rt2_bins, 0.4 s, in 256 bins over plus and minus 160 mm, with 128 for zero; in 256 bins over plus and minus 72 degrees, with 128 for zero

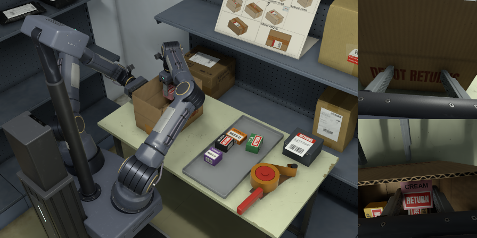R 550 91 119, 0 10 -99, 100 0 0, 54. L 487 165 77, 1 -97 -24, -100 -1 -1, 90. Base. Camera -490 -941 1218, 54 52 -66, 66 -75 -5

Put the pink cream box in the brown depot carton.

0 128 129 75 128 128 128 139 128 128 128 128 128 128 45 128 128 128
